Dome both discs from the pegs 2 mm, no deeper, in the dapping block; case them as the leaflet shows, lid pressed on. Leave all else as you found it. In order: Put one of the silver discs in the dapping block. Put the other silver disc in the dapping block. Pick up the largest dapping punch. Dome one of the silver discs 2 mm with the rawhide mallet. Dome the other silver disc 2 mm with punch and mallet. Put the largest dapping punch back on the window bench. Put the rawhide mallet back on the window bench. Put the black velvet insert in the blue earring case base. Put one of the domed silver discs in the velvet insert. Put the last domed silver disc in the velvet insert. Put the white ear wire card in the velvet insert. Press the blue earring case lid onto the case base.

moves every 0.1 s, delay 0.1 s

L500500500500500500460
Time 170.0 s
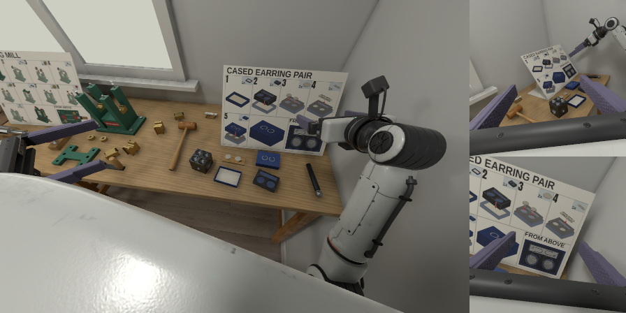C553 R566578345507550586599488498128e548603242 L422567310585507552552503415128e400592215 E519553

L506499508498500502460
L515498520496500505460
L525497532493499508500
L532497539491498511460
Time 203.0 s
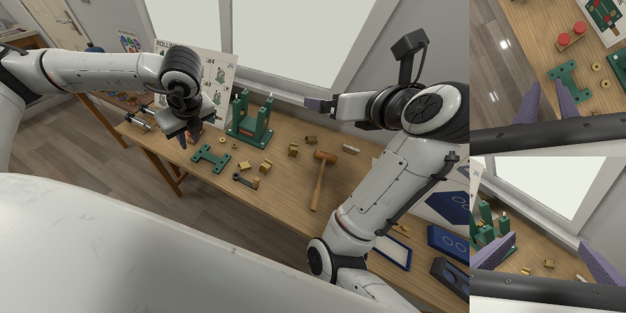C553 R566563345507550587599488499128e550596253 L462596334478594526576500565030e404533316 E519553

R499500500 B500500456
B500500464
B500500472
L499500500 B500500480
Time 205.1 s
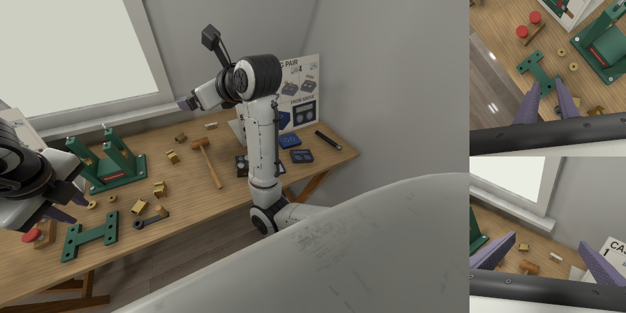C552 R471564360447550568574488566128e521597282 L402596281466594504512500599030e372533225 E476552

hold
hold
hold
R496485507509498499460
R492469514518495499460
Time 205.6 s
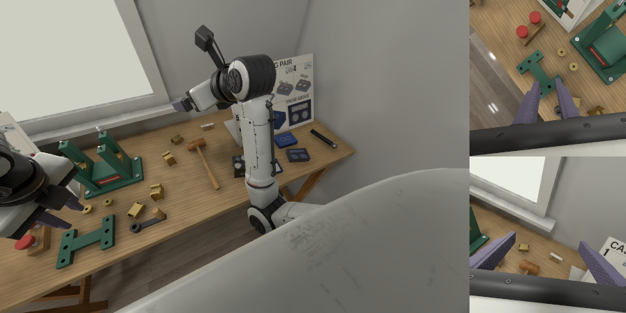C552 R469561361445546570572484567128e521597282 L402596280466594504511500599030e372533224 E476552

R488457516525493498460e513499515
R485449515529492498500e517499518
R485447510531492497460e519499518
R485449505532492497460e520499517
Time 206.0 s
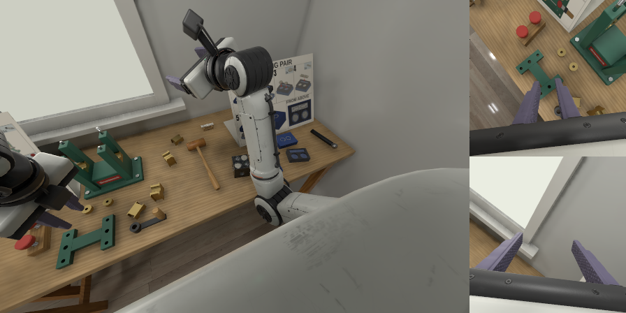C552 R463540367439518577564454562088e527595290 L402596280466594504511500599030e372533224 E476552

R484453500532491496460e523498517
R485455495531491496460e525496519
R487459491531492495477
R488464490531492494500
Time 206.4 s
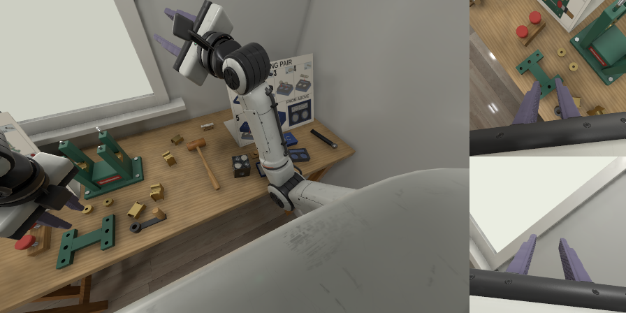C552 R456521366429488570552424540042e537593299 L402596280466594504511500599030e372533224 E476552

R490469488531493494500
R493474487531494494500e540487522
R496480486532494493500
R500484487532495492500
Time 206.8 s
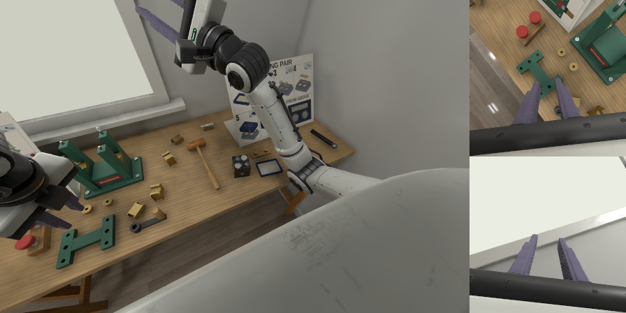C552 R453509360421466552541409503042e554587308 L402596280466594504511500599030e372533224 E476552

R503488488531497493500
R505492489531498493500
R509496490531499492500
R513500492531500492500
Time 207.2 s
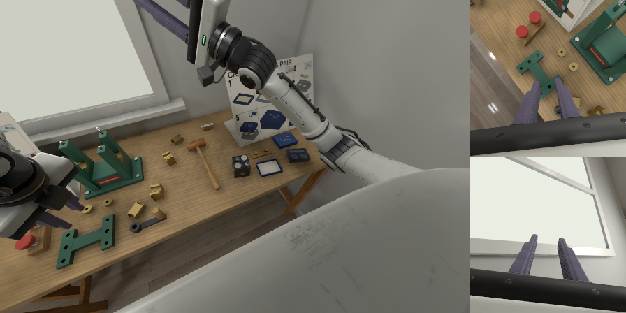C552 R455505355415456531530413460042e573574316 L402597280466594504511500599030e372533224 E476552

R516504494531500492500
R517507495532501492500
R519510496532502492500
R520514497531502492500
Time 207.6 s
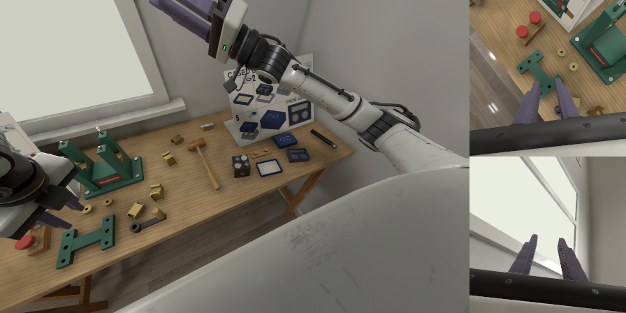C552 R463508353410457512519439423042e589559317 L402597280466594504511500599030e372533224 E476552

R521517498531502492500e520486494
R522520498531502492500
R522524499530502491500
R523527501531502491500
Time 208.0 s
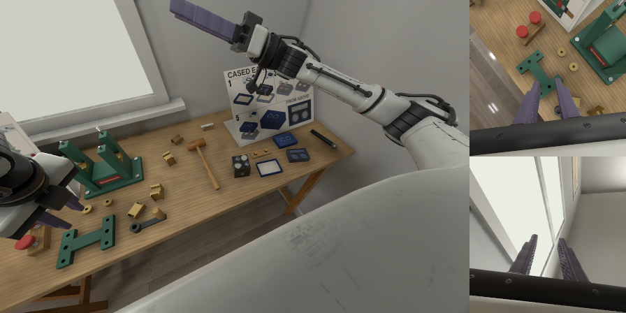C552 R473517352406467497511479403042e598554314 L402597280466594504511500599030e372533224 E476552

R525530502531501491500
R526534502530501490500
R527537503530500489500
R528540504530499488500
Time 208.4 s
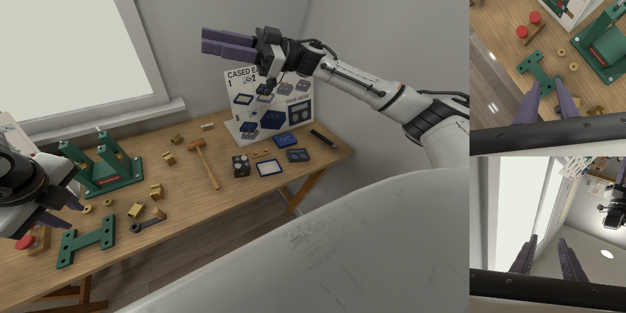C552 R484532353402486487510525404042e604551310 L402597280466594504511500599030e372533224 E476552

R529543506529498488500
R531545507529497487500
R534548507529496486500
R536549508528494485500
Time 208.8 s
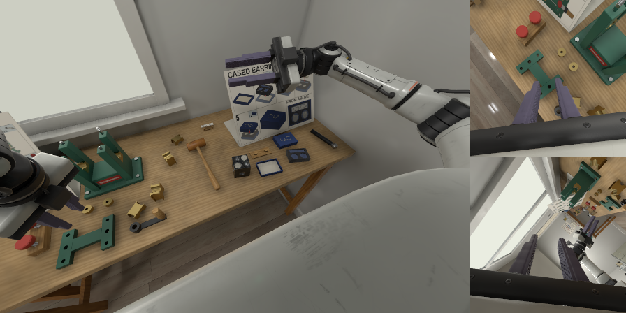C552 R499552356402513482522561424042e608549307 L402597280466594504511500599030e372533224 E476552

R539551508526493483500
R541551509525492483500
R544550509524490483500
R547550509523488482500
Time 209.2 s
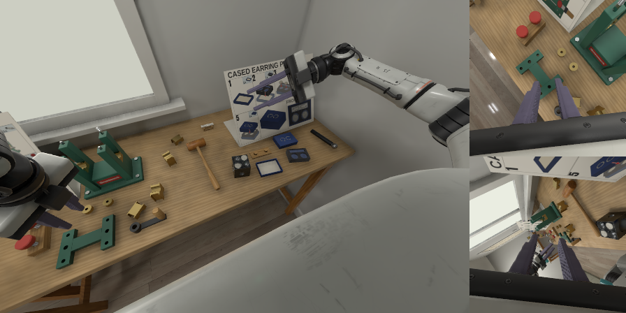C552 R517575360412544481547577456042e610548306 L402597280466594504511500599030e372533224 E476552

R549548509521487481500
R551545509519486480500
R554542509517485480500
R556539509515484480500
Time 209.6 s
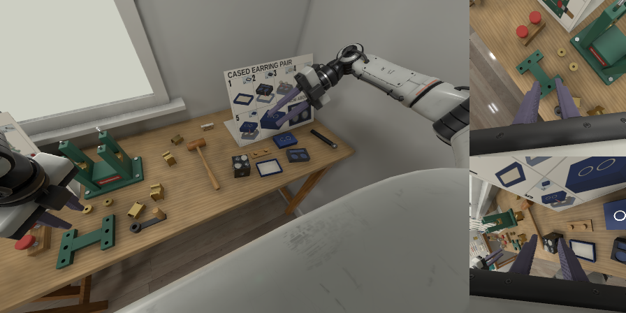C552 R540595364433572482574567491042e610547305 L402597280466594504511500599030e372533224 E476552

R559535509513483479500
R561531509512482478500
R563525509510481477500
R566520508508480476500
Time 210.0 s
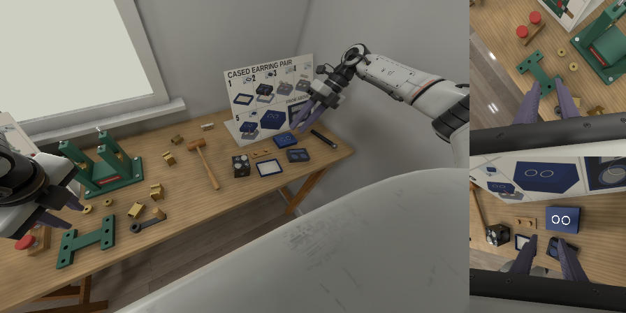C552 R567608368465592482589538524042e609546307 L402597280466594504511500599030e372533224 E476552

R567513508506479476500e496493506
R566507509503479476500e494493506
R555501508502482479500e495495506
R541498506501486484500
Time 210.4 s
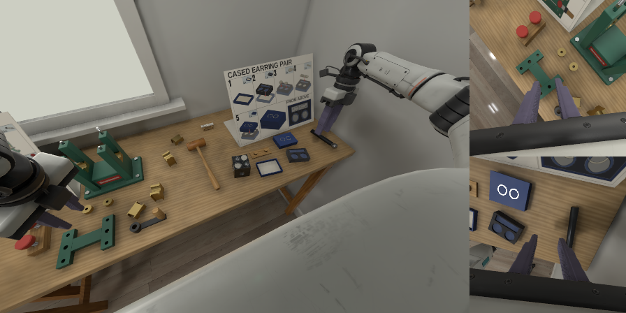C552 R595612371503598483585507552042e607543309 L402596280466594504511500599030e372533224 E476552

R523497504500492491500
hold
hold
hold
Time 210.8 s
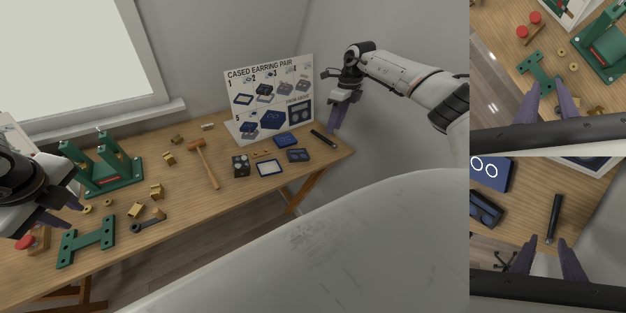C552 R601611372512598483581500558042e607543309 L402596280466594504511500599030e372533224 E476552

hold
hold
hold
R499501500
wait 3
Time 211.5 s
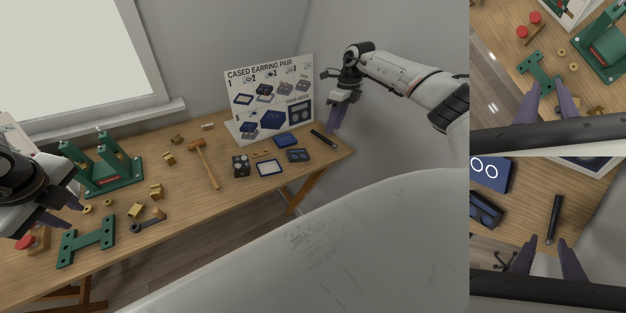C552 R601611372512598483581500558042e607543309 L402596280466594504511500599030e372533224 E476552

R500507506
R500514512500501500500
R500518511
R500520507500501499500
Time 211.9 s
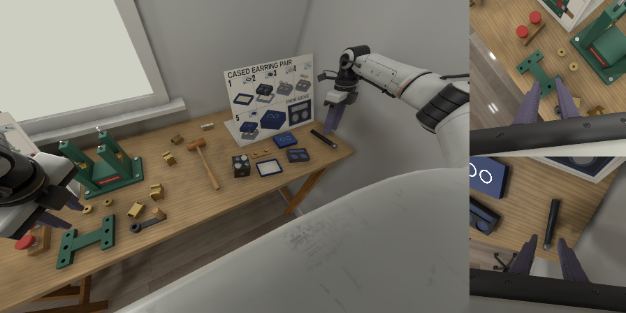C552 R601617375512598483582500557042e602545313 L402596280466594504511500599030e372533224 E476552

R500522503
R499523502501501500500
R500520501
R500514500
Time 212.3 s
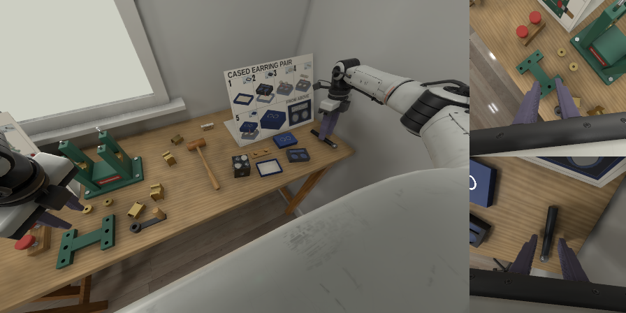C552 R601626376512598483583500556042e599548314 L402596280466594504511500599030e372533224 E476552

R500509500
R500506500
hold
hold
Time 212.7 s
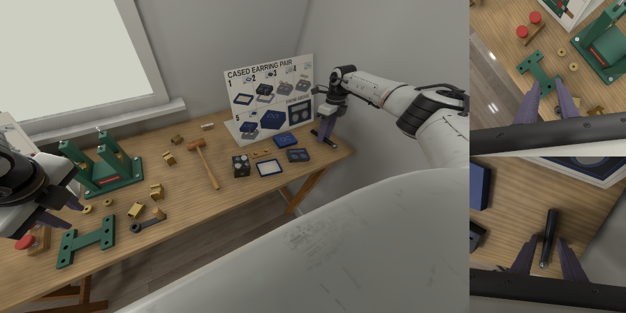C552 R601629376512598483583500556042e599550314 L402596280466594504511500599030e372533224 E476552

hold
hold
hold
R501500500
hold
hold
hold
R500500500500500500460
R500500500500500500460
R500500500500500500460
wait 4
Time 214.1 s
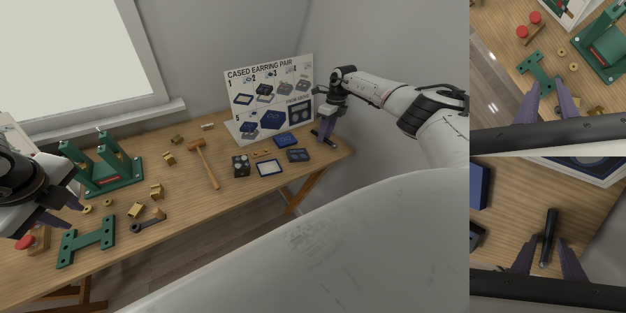C552 R601629376512598483583500556040e599550314 L402596280466594504511500599030e372533224 E476552

R500500500500500500471
hold
hold
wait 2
R500495500 L513500510500506500514
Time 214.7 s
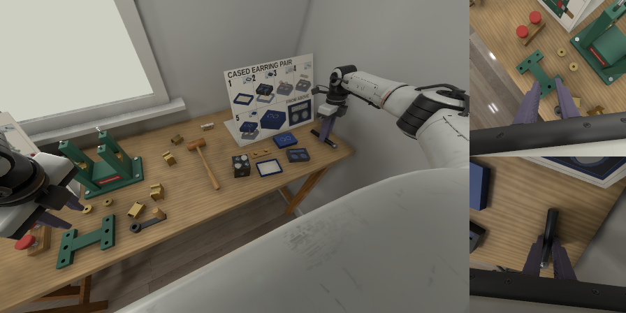C552 R601629376512598483583500556018e599550314 L402596280466594504511500599030e372533224 E476552

R500489500 L526501521500511499500
R500480501 L537501530500515499500
R499472500 L543500534501517499500
R499465500 L545500536501517500500
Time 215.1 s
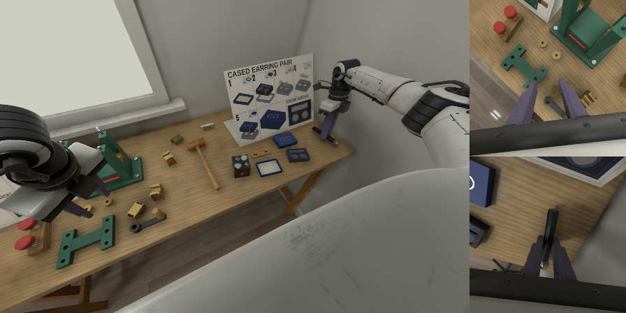C552 R601621376512598483583499556018e601547313 L417597292468594511532500595044e378534239 E476552

R500464500 L545500536501517500500e526496540
R500477500 L545501536502517500500
R500492500 L545501536502517500500
L546502536502517500500
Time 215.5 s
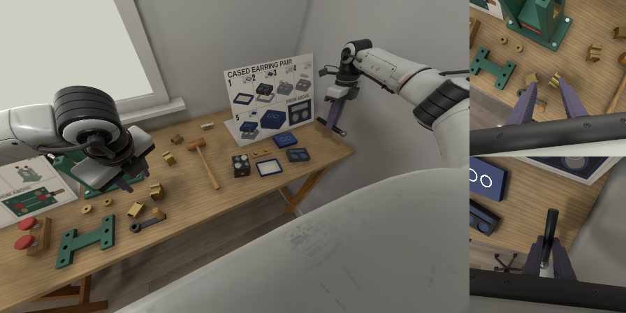C552 R601611376512598483583500556018e602543313 L437597308472594520555499584044e391533257 E476552

R500499500 L545503536502517501500
L545504536503517501500
L545506536503518502500
L544509536503520503500
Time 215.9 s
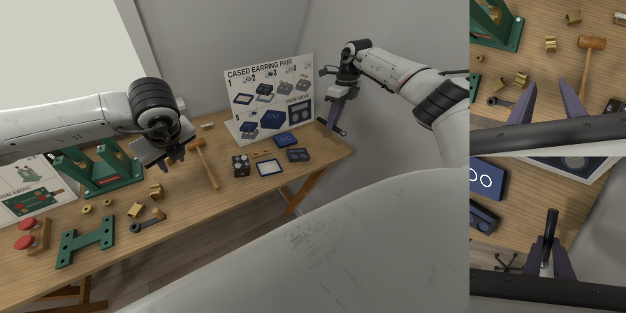C552 R601611376512598483583500556018e602543313 L457599324476593529575499567044e407534269 E476552

L542512535503520503500
L534514529503515502500
L525515521503509501500
L513510511502504500500
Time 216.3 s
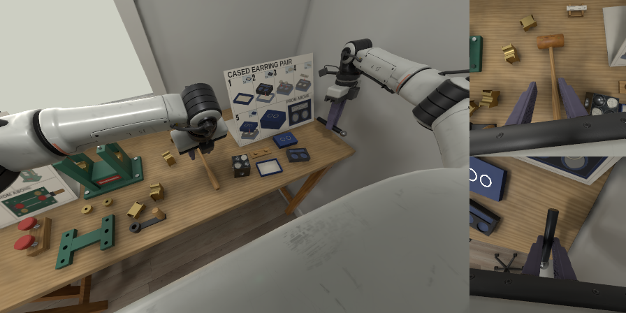C552 R601611376512598483583500556018e602543313 L473605336479591536588501548044e421537275 E476552

hold
hold
hold
hold
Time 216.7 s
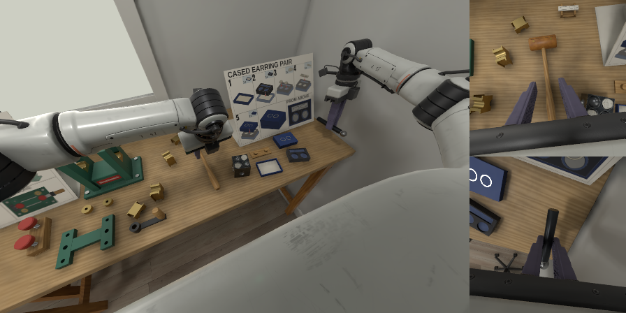C552 R601611376512598483583500556018e602543313 L473605337480591537588500547044e422537276 E476552

hold
L494511507500501500500
L490522513
L491529511
L496530505
